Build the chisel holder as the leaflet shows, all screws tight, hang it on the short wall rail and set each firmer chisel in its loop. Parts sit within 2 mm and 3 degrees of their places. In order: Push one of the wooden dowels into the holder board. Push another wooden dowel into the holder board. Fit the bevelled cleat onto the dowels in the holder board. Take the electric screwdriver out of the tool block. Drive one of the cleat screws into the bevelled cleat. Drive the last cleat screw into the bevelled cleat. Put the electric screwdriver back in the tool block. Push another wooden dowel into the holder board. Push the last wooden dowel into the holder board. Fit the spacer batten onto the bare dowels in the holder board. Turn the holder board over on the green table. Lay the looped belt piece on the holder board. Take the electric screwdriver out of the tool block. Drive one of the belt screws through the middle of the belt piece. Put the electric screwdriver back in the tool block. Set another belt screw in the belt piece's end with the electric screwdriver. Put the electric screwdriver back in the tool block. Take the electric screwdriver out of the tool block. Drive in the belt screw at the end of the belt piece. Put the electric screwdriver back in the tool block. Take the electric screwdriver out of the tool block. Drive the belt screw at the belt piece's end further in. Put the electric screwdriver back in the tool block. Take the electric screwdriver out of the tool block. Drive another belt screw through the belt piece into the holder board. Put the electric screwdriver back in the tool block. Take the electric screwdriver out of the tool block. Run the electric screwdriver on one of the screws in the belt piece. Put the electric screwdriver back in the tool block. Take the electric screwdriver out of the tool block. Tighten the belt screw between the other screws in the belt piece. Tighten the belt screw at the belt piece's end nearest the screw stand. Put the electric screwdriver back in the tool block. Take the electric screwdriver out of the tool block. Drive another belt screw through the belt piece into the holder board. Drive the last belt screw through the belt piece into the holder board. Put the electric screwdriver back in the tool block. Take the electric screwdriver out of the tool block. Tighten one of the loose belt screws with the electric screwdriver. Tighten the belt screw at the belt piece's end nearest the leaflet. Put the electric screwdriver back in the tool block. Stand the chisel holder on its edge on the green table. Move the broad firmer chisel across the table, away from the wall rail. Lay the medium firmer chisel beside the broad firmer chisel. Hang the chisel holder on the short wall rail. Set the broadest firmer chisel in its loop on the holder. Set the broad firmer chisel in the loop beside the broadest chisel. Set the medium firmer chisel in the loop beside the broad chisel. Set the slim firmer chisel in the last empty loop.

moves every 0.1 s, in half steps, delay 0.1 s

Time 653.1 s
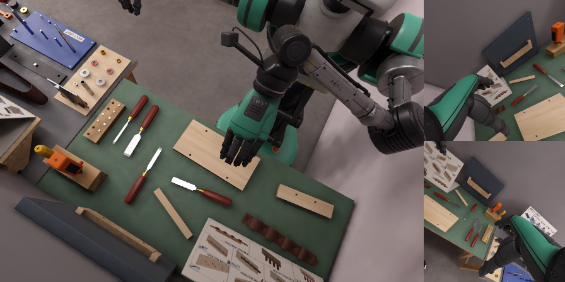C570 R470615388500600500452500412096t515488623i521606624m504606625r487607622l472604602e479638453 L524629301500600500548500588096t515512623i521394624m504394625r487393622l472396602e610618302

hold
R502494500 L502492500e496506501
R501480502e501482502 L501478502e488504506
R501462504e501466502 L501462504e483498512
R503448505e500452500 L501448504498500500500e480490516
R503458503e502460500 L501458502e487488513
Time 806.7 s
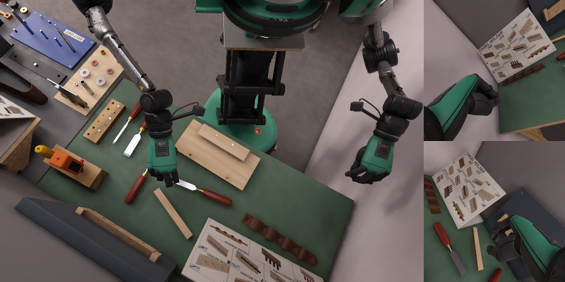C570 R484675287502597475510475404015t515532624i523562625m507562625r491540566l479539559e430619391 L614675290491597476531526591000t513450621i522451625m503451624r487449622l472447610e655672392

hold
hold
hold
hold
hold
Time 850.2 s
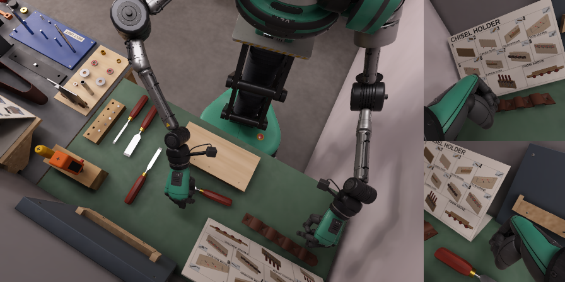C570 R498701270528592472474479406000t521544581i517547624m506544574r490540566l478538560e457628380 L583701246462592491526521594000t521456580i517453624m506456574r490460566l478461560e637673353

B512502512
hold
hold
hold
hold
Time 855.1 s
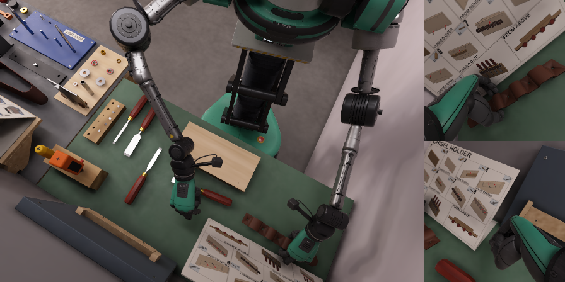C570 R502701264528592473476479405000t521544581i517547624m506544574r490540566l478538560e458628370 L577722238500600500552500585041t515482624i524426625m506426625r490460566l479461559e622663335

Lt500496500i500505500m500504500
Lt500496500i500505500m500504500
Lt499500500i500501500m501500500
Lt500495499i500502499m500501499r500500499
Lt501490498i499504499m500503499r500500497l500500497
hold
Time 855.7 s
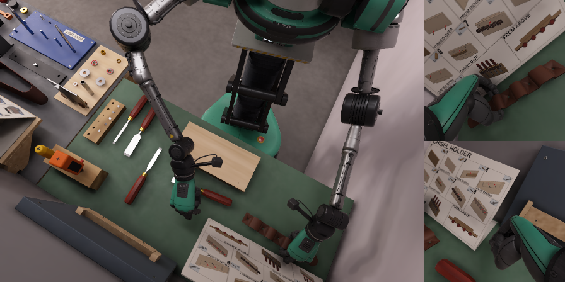C570 R502701264528592473476479405000t521544581i517547624m506544574r490540566l478538560e458628370 L577722238500600500552500585036t515480625i524430626m506429625r490460566l479461559e622663335

Li499505499m500504499r500500497
L500494500r500500497l501500498
L500484500r500500497l501499498
L500458500i500505499r500500497l501499498
L500424502r500500497l500500498
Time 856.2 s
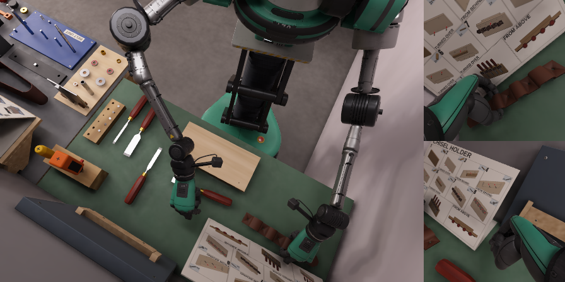C570 R502701264528592473476479405000t521544581i517547624m506544574r490540566l478538560e458628370 L577720238500600500552500585034t515479624i523430625m506429625r490460561l479460555e623663335

L500422502
L502456500r500499497l500500498
hold
hold
Lr499499499l500499499
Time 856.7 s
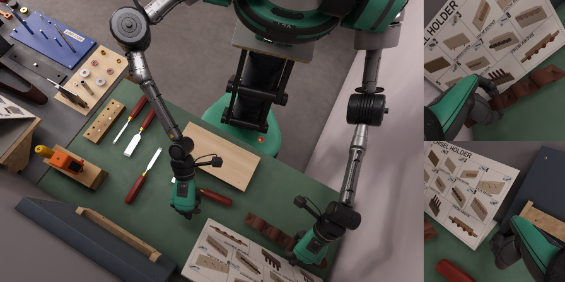C570 R502701264528592473476479405000t521544581i517547624m506544574r490540566l478538560e458628370 L577708239500600500552500585034t515479624i524430625m506429625r491459557l479460552e626662335

hold
hold
R511504542494508509500 L468496532r500498499l500499499
R520508581488514518500 L436494563500498500500
R524508602485518521500e469538552 L419492582
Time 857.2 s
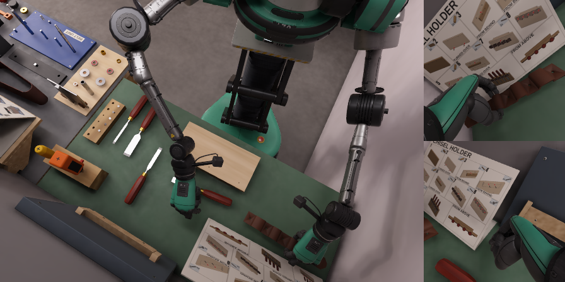C570 R502701267526592472475478406000t521544581i517548624m506544574r490540566l478538560e457630372 L575708240500600500552500585034t515479624i524430625m506429625r490458556l478459551e626663336

R524504602482520523500e481528539 L420490580500498500500
R528508601482520523500e491530529 L422492579
R529510597485520521500e499532520 L423494577502498500500
R527512597485520521500e507536512 L423494577
R527510598484518523500e513540505 L423492577500498500500
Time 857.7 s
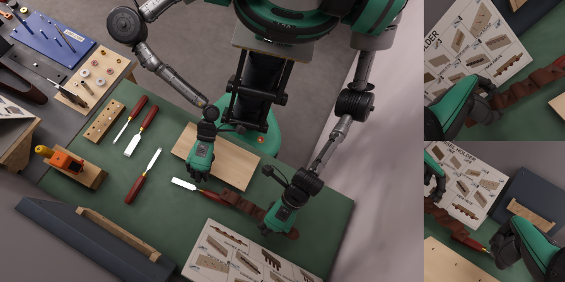C570 R508703292502590456466459415000t521544581i517547624m506544574r490540566l478538560e452639383 L555706261500600500550500586034t515479624i524430625m506429625r490457556l478458551e623671344

R526510600484518523500e520546501 L422490579500498500500e479510512
R526512600484520523500e530550495 L423490577500496500500e484500498
R527512598484520523500e537554492 L423490575e484492490
R526510592485518521500e539560499 L423494575502498500500e472496496
R517506559491512512500e527544506 L423492577
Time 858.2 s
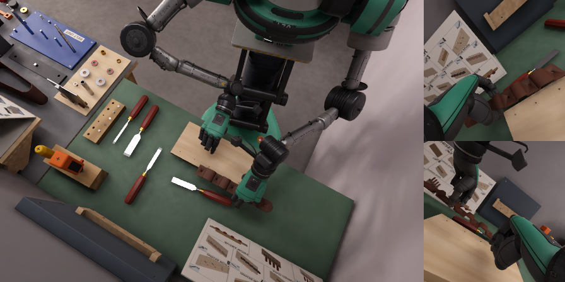C570 R513706317476581446463441428000t521544581i517547624m506544574r490540566l478538560e458650383 L534704281500600499548501588034t515479624i524430625m506429625r490457556l478458551e618674346

R506504526497506505500 L423494575502498500500
L439506562
L458522542
L481520520
hold
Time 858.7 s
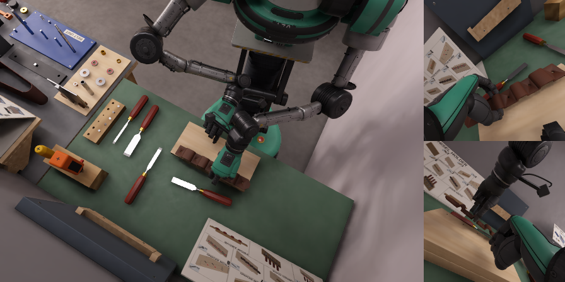C570 R515706325469577444462436433000t521544581i517547624m506544574r490540566l478538560e461656383 L518705298500600500547500588034t515479624i524430625m506429625r490457556l478458551e608675350

L500498500
hold
hold
L500516500
L500532500498498500500
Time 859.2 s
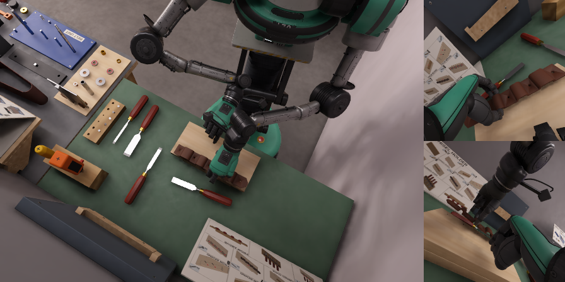C570 R515707325469577444463436433000t521544581i517547624m506544574r490540566l478538560e461656383 L517706299500600500547500588034t515479624i524430625m506429625r490457556l478458551e607675350

L502534500
L500524502500500500500
hold
hold
L500500500
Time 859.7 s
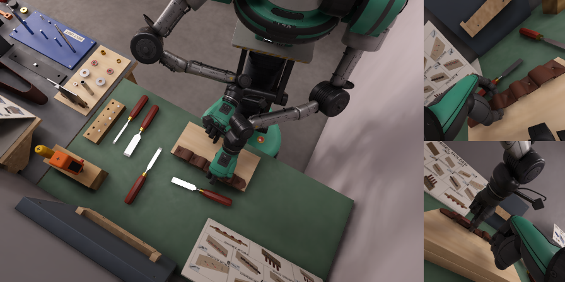C570 R515707325469577444463436433000t521544581i517547624m506544574r490540566l478538560e461656383 L517712299500600500546500589034t515479624i524430625m506429625r490457556l478458551e607676352

hold
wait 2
L503498503
L505498503500498500500
L503500503
hold
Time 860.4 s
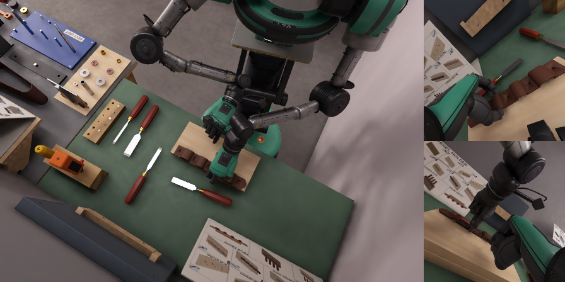C570 R515707325469577444463436433000t521544581i517547624m506544574r490540566l478538560e461656383 L517713299500600500546500589034t515479624i524430625m506429625r490457556l478458551e608677352

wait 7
Lt502491499
hold
hold
L500500500500502500500t499492498i499505499m500504499
hold
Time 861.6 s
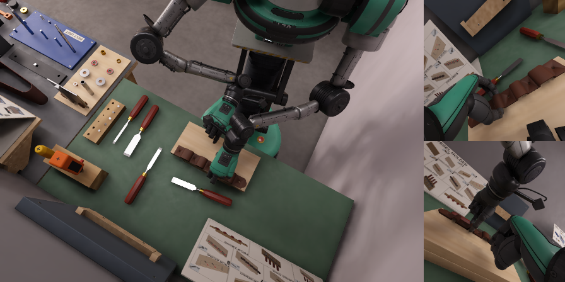C570 R515707325469577444463436433000t521544581i517547624m506544574r490540566l478538560e461656383 L517713299500600500546500589031t517477624i524431625m506430625r490456555l478458550e608677352

L500498500
hold
hold
hold
hold
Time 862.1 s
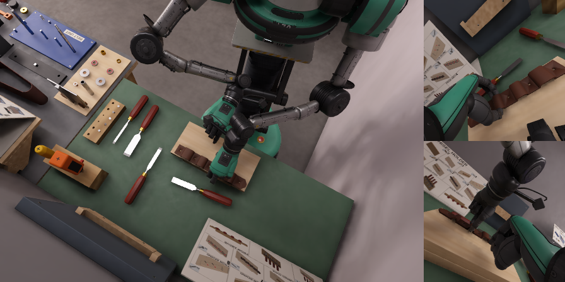C570 R515707325469577444463436433000t521544581i517547624m506544574r490540566l478538560e461656383 L517713299500600500546500589032t515478624i523432625m506431625r490456555l478458550e608677352

L500500500t501495500i500502500m500502500
Lt500499500i500501500m500501500
Lt500499500i500499500m500499500
Lt500500499
Lt500500499i500498500m500498500
Lt500501500i500498500m500497500
Lt500506500i500492500m500493500r500502504l500502503
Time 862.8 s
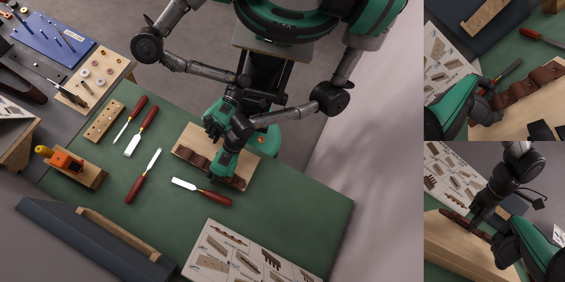C570 R515707325469577444463436433000t521544581i517547624m506544574r490540566l478538560e461656383 L517713299500600500546500589037t515481624i523428625m507428625r490456555l478458550e608677352

Lr500501504l500501503
Lt500504500m500496500r500502506l500502506
Lm500498500r500501504l500501503
Lr500500503
Lr500500502l501500502
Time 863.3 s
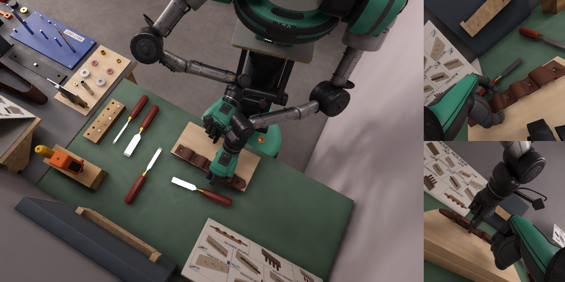C570 R515707325469577444463436433000t521544581i517547624m506544574r490540566l478538560e461656383 L517713299500600500546500589050t515486624i523421625m507421625r490459562l478460556e608677352

Lr500500502
Lr500500502
Lr500500502l500500502
L500492500r500501501
L500478500r500501501
L500466500
L500462500
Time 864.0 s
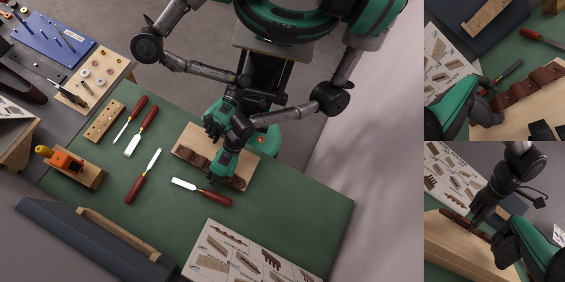C570 R515707325469577444463436433000t521544581i517547624m506544574r490540566l478538560e461656383 L517711299500600500546500589050t515486624i523421625m507421625r490459566l479461559e608676352

L500470500
hold
hold
hold
hold
hold
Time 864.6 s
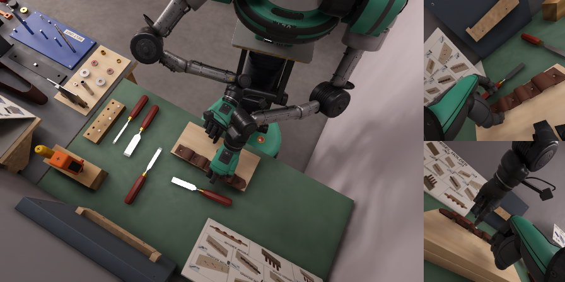C570 R515707325469577444463436433000t521544581i517547624m506544574r490540566l478538560e461656383 L517705299500600500546500589050t515486624i523421625m507421625r490460566l479461559e607676351

R466506498500508510500e492504517
R431514498501516521500e485514540
R414518499502520525500e483522556
R418518500503520523500e489524555
R434520493500516518500e496520542
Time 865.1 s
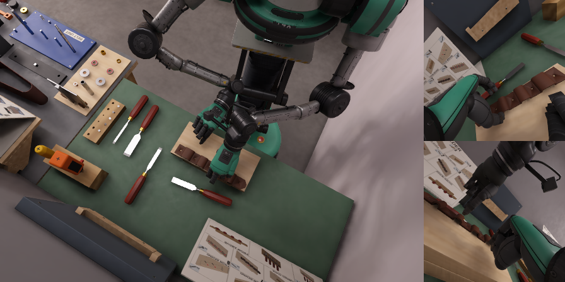C570 R501709325453572450464432436000t521544581i517547624m506544574r490540566l478538560e459659390 L517705299500600500546500589050t515486624i523421625m507421625r490460566l479461559e607676351

R456522488499510512500
R478516491
hold
hold
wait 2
R501500496
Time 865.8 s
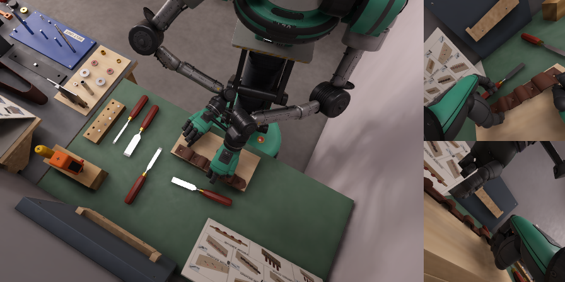C570 R493713323444568453465429438000t521544581i517547624m506544574r490540566l478538560e459661396 L517705299500600500546500589050t515486624i523421625m507421625r490460566l479461559e607676351

R499500494
R497500493
R495500495
hold
hold
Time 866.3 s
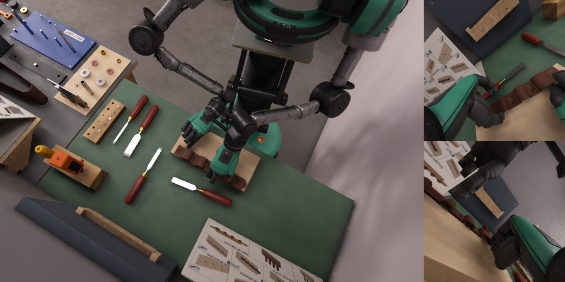C570 R492713322444568453465429438000t521544581i517547624m506544574r490540566l478538560e459661395 L517705299500600500546500589050t515486624i523421625m507421625r490460566l479461559e607676351

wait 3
Re500496490
Re499486477
R502498499e499478467
Re500476463 L500498500
R499494504502498500500e497472469
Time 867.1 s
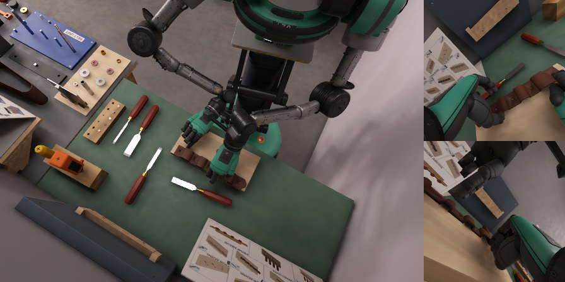C570 R492713322445568453466429438000t521544581i517547624m506544574r490540566l478538560e458659392 L517705299500600500546500589050t515486624i523421625m507421625r490460566l479461559e607676351

R494476517504492499500e474462496
R484456525507484496500e452448530
R462454512510474490500e433428558
R441456490513468489500e429410578
R429460477513466489500e435404596
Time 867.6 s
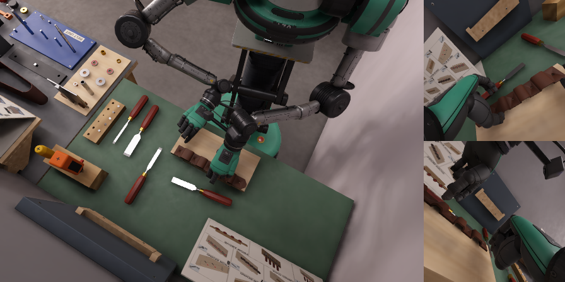C570 R489706325452572450471433431000t521544581i517547624m506544574r490540566l478538560e450647394 L517705299500600500546500589050t515486624i523421625m507421625r490460566l479461559e607676351

R430458476513464489500
R429458477513464487500
R429458477513464487500
R429458477513464489500
R427460477513464489500
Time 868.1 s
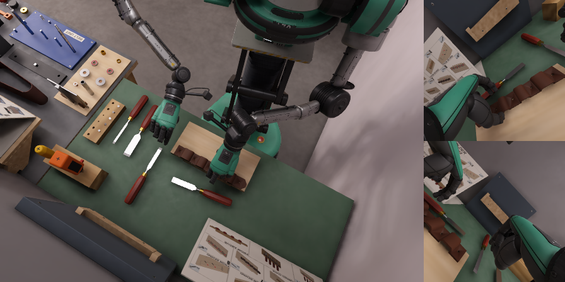C570 R472696319476582449488445417000t521544581i517547624m506544574r490540566l478538560e439625420 L517705299500600500546500589050t515486624i523421625m507421625r490460566l479461559e607676351

R425460477513464487500
R429462477513466487500
R449468482510478492500
R468476486505490495500
R479486491505496497500
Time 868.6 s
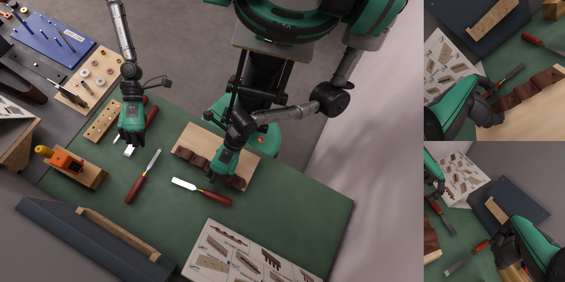C570 R456687314499589455508455411000t521544581i517547624m506544574r490540566l478538560e439619432 L517705299500600500546500589050t515486624i523421625m507421625r490460566l479461559e607676351

R481488494504496499500
R481488494502496499500
R479488493503498497500
R479488491505496497500
R481488492
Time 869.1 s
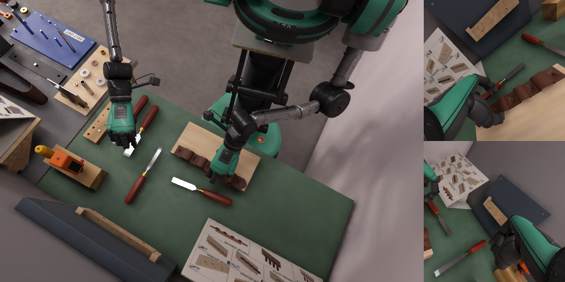C570 R450684312502591458509458410000t521544581i517547624m506544574r490540566l478538560e439619432 L517705299500600500546500589050t515486624i523421625m507421625r490460566l479461559e607676351

R481488492504496499500
R470480487509502496500
R446462477515512495500
R423450470521522497500
R414446466523528497500
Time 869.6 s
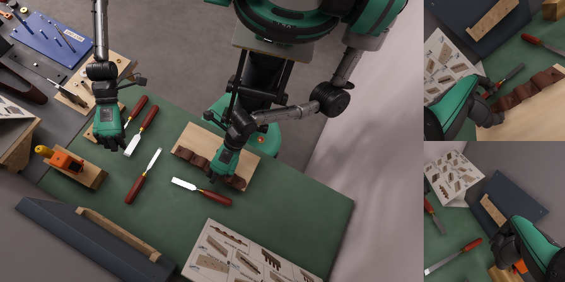C570 R442679309505593465507464407000t521544581i517547624m506544574r490540566l478538560e439619429 L517705300500600500546500589050t515486624i523421625m507421625r490460566l479461559e607676351

R415446466525532498500
R415448466525532500500
R414448464525532500500
R414448464525532500500
R419456467523530499500
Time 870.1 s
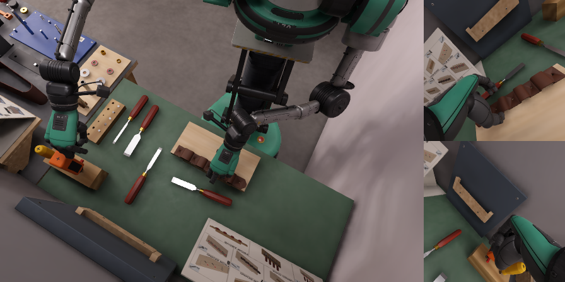C570 R420666301501599485481486403000t521544581i517547624m506544574r490540566l478538560e438619414 L517705299500600500546500589050t515486624i523421625m507421625r490460566l479461559e607676351

R431472472518526500500
R451488480514520501500
R478494491
R494498499
hold
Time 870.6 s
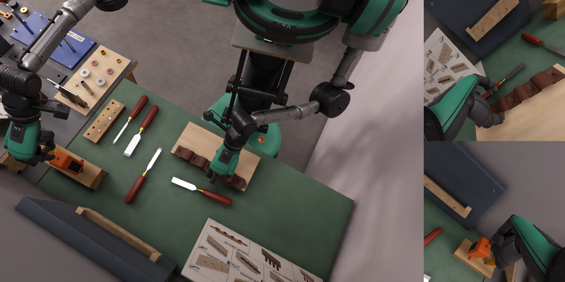C570 R405659295501600500462500407000t521544581i517547624m506544574r490540566l478538560e441618397 L517705299500600500546500589050t515486624i523421625m507421625r490460566l479461559e607676351

hold
hold
hold
hold
Rt500500501i500503501m500500501
Rt499499515i499516504m500501507r500499504l500500501
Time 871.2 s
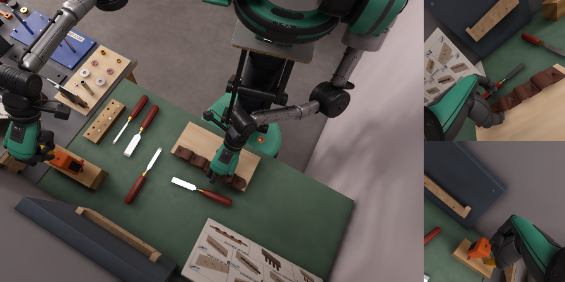C570 R405659295500600500462500408000t521544581i517547624m506544574r490540566l478538560e441618398 L517705299500600500546500589050t515486624i523421625m507421625r490460566l479461559e607676351

Rt497483536i500533504m498509530r499500522l500498512
Rt495455540i502542501m498537546r497524549l499508536
Rt495450526i504538497m498553540r497552550l495540546
Rt497464507m500546518r498563528l494562529
Rt499483498i502513497r500543505l497549507
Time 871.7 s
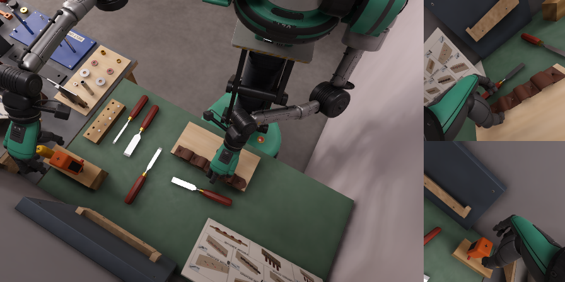C570 R405659295500600500462500408077t516499626i519594627m504587625r487576622l476562607e441618398 L517705299500600500546500589050t515486624i523421625m507421625r490460566l479461559e607676351

Rt500493498i501509497m500513499l499524495
Rr500506499l500510495
R500500500t500504501i500501500m500497500r500499499l499499501
R500514500t500511501i500495500m500488500r500492500l499496502
R500528500t500508501i500491500m500488500r500489500l500496502
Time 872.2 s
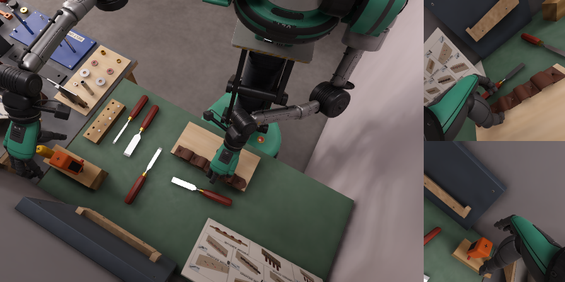C570 R405660295500600500462500408095t515491624i521601626m504601625r488604622l472598606e441618398 L517705299500600500546500589050t515486624i523421625m507421625r490460566l479461559e607676351

R500524500t500505500i500492499m500495500r500490500l500497501
Rt500504500i500497500m500497500r500496500l500497501
Rt500502500i500501500m500499500r500497500
Rt500506501i500497501m500497500
Rt500501500i501500500m500499500r500499500
